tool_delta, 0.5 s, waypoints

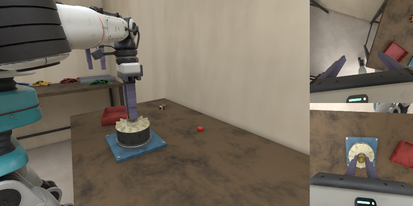R -86 183 496, 0 100 0, -37 0 93, 31. L -351 53 968, 0 100 0, 78 0 -63, 128. Base. Camera 292, -1 29 96, 100 5 0

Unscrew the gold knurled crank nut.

R500500500500500446515 L500500500 B500500500
